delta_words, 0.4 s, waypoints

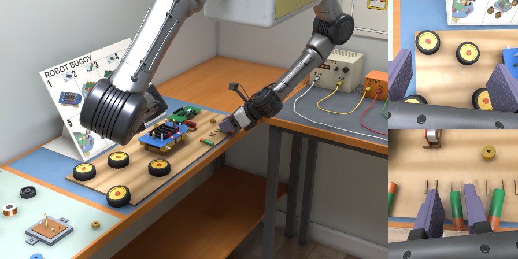R 100 784 1627, -73 60 33, 42 0 91, 29. L -210 634 1319, -55 61 57, 72 0 69, 94. Base. Camera 1672, 0 44 90, 100 1 0

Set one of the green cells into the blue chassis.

R down 4 tipaway 0 close 29 L right 0 B500500500
